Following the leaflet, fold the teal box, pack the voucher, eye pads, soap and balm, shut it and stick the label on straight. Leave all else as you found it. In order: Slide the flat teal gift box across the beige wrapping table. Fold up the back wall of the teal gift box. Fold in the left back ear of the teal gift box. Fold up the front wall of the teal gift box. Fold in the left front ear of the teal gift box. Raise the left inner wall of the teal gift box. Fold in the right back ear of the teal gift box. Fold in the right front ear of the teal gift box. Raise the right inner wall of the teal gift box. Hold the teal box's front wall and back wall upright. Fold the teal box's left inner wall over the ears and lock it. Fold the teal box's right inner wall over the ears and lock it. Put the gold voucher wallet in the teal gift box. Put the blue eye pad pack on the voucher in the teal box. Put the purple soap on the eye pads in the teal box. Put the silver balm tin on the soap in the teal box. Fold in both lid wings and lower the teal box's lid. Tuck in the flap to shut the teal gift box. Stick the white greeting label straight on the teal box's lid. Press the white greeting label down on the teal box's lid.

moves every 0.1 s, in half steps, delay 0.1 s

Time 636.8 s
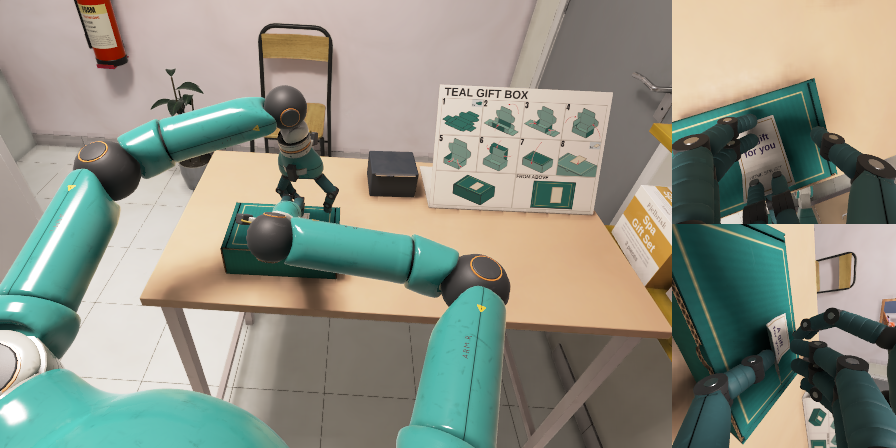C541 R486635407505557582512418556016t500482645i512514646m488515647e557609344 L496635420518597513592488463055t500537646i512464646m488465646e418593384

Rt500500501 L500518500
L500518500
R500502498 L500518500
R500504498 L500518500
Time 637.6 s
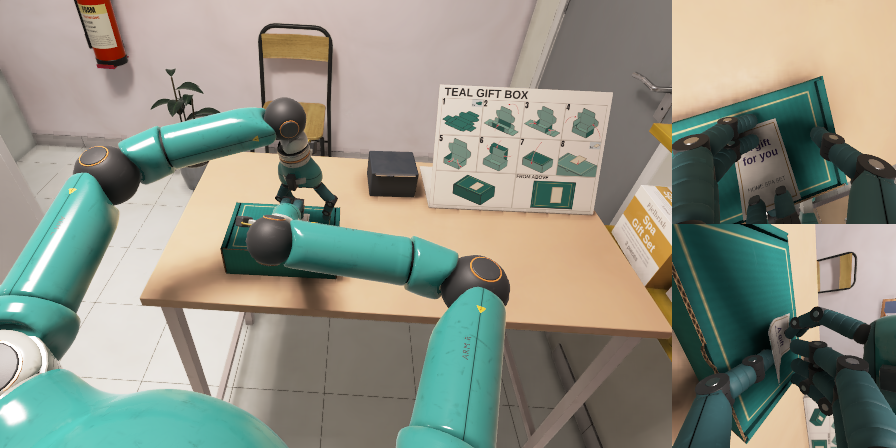C541 R486636406505557582512418556016t500482646i512514646m488515647e557610344 L496639420516598513592490463055t500537646i512464646m488466645e418595384

R500502500 L506522501493502514500
R501506498 L504524501493500514500
R501506496 L504528501493500514500m500497503
R501506498 L504530499493500512500
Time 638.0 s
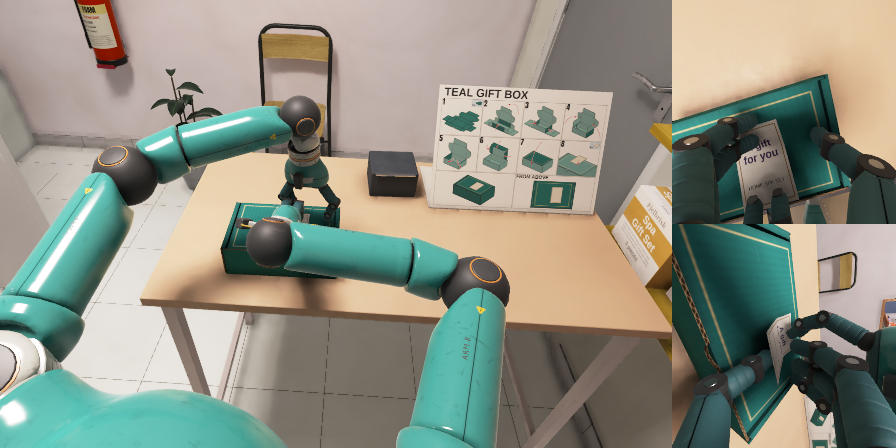C541 R486637405505557582512418556016t500481646i512514646m488515647e557610344 L496640420505599509593499463055t500537646i512464646m488466645e427594383

R499504496 L502528500m500496503
R501502496 L500526500498500500500
R501500494t500501499 Lm500496503
R501498494t500502499
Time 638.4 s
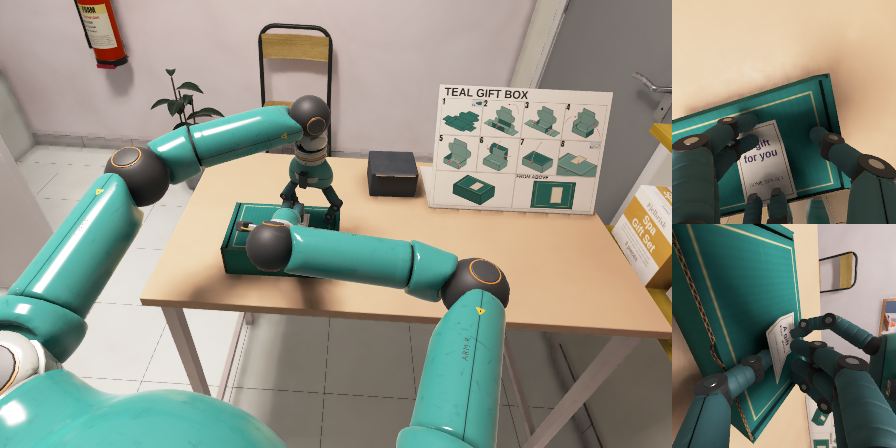C541 R486637405505557582512418556017t500481646i512514646m488515647e558611344 L497640420501600508593502463055t500536645i512464646m488466646e430594383

R500498492 L498526500498500499500
R500498490 Lm500495503
R500498490 Lm500495504
R499496488t500503498 Lt500499500m500494504
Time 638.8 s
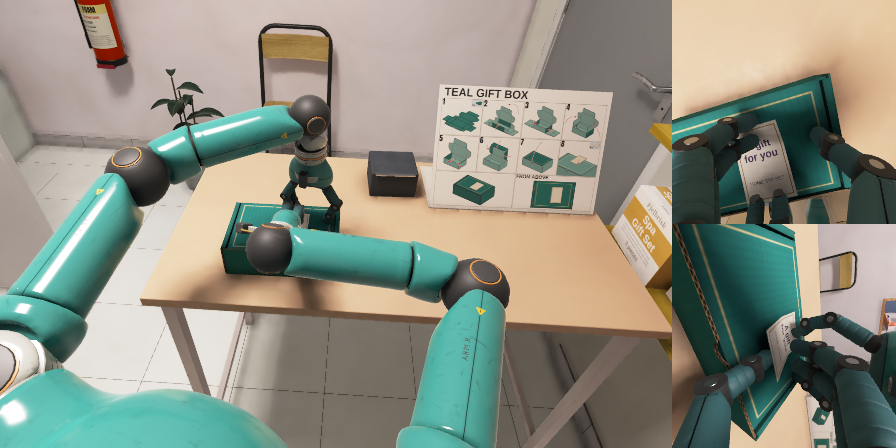C541 R486638404505557582512418556017t500481646i512514646m488515647e558611344 L497640420501600507593502463055t500537645i512464646m488466646e430594383

R499496488
R497496488 L500528500
Rt500501500 Lm500493503
Rt500500501 Lm500493503
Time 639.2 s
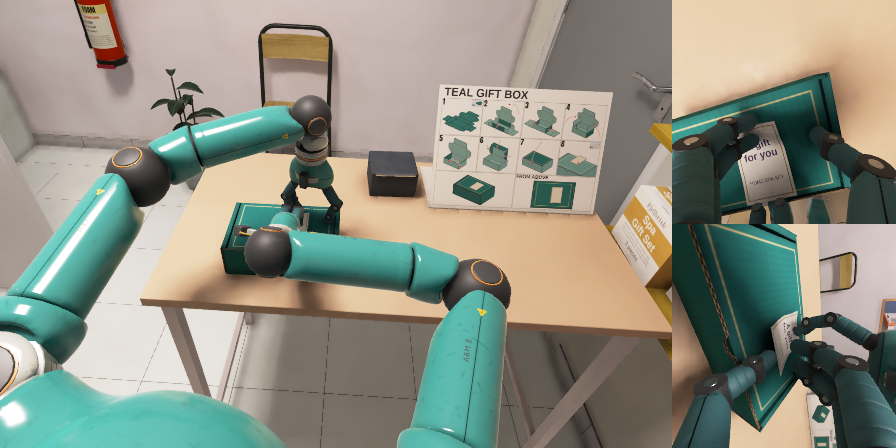C541 R486637402505557582512418556014t500484644i512514646m488515647e558611344 L497640420500600508593503463054t500536645i512464646m488466647e430594383

R501502504
Lm500493503
Lt500501500
hold
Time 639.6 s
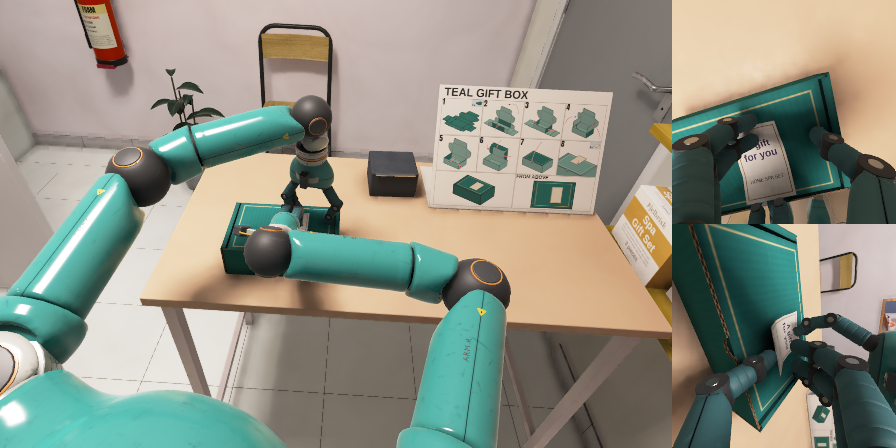C541 R486637402505557582512418556014t500484645i512514646m488515647e558611344 L497640420500600508593503463054t500536645i512464646m488466647e430594383

R501502504 Lm500492503
R501502506
hold
hold
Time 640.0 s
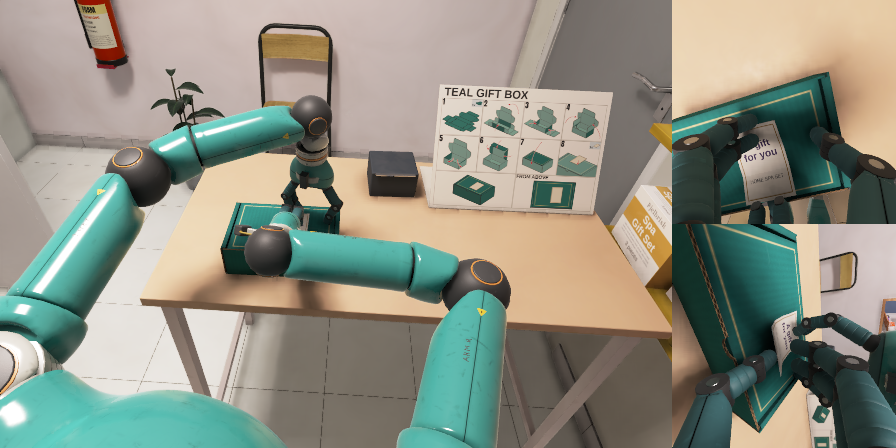C541 R486637402505557582512418556014t500484645i512514646m488515647e558611344 L497640420500600508593503463055t500536645i512464646m488465647e430594383

R500502502
Lm500491502
R504500493 L499518502
R515496478 L499500502
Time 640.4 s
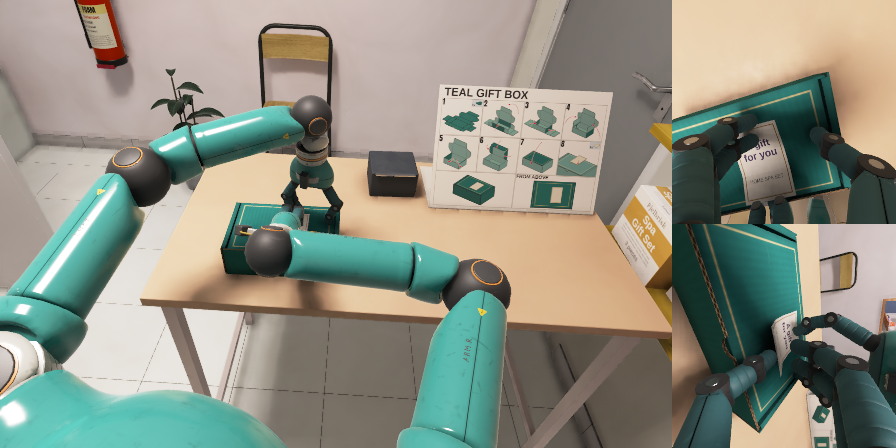C541 R487637401505557582512418556014t500484645i512514646m488515647e558611344 L497640420500600507593503463055t500536645i512464646m488465647e430593383

R528490469500502500500 L494488501499498496500t500498500i500501500m500499501
R535484467e537486483 L492484502499494496500t500493499i500505500m500507499
R543476472e544480477 L491486498498492499500t500485497i500511498m500517496
R553468479e551480472 L491492498498490500500t500475493i500519496m500523494
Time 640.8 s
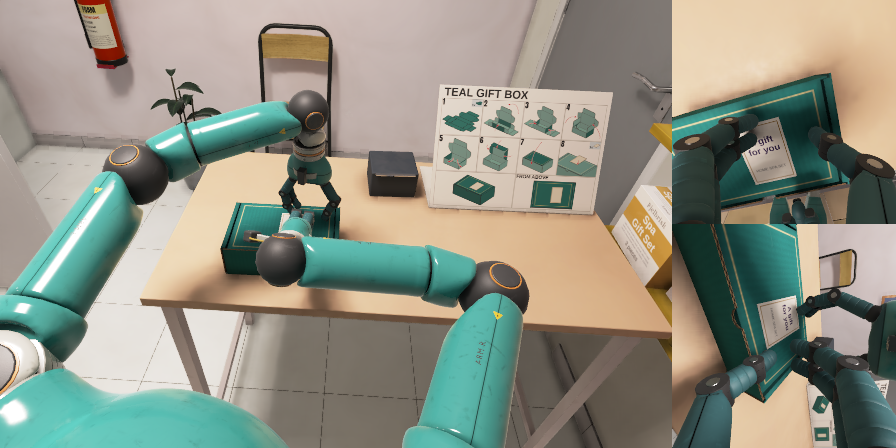C541 R494633395505557582512418556014t500484645i512514646m488515647e566609340 L495638420501600506594501466044t500530644i512469646m488469647e429592383

R562464485e557480464 L491496498499488502500t500499501i500503501m500503500
R570458490e563474454 L489500498499486502500t500507503
R572454491 L489498498498486500500t500509504i500496503m500495503
R572454491 L489500496496488501500m500499501
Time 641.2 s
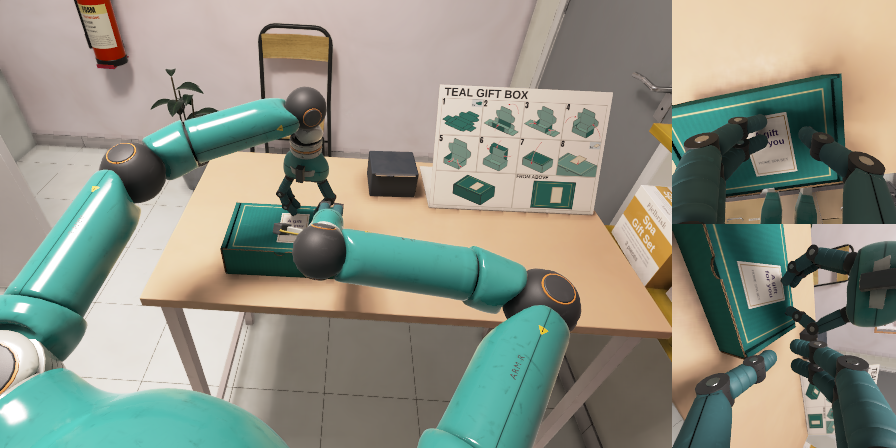C541 R509624392505557582512418556014t500484645i512514646m488515647e579603331 L493637420499600505597502476037t500527645i512473647m488474646e428592383

R556466493 L489500496497488503500t500498500i500502500m500501500
R528484498 L489498498499488502500t500490497i500508497m500507498
L489500498499488502500t500495500i500506499m500505500
L489500498498488500500t500500501i500501500m500501500
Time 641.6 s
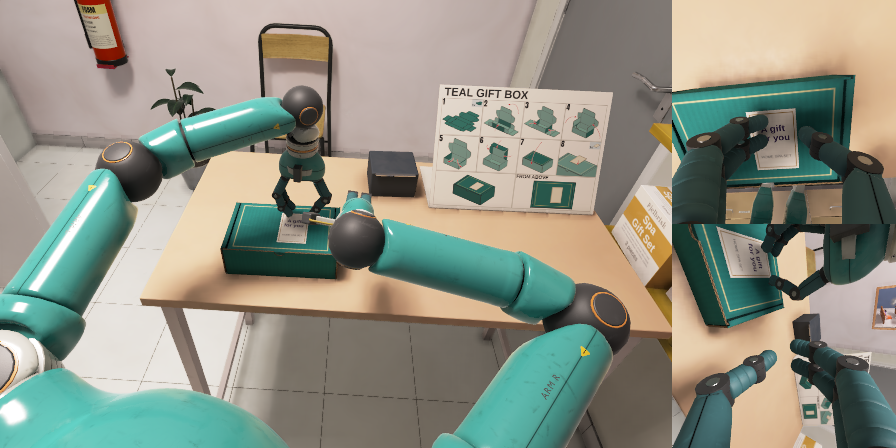C541 R516620391505557582512418556014t500484645i512514646m488515647e585602325 L491637419497600503599503484025t500521644i512479645m488478646e427591383

R498500500 L489500498498488500500t500495499i500505499m500504499
L489498498498488500500t500498501i500502501m500502501
L489500498497488503500t500496501i500503501m500504501
L491506498497490503500t500498501i500503501m500503501
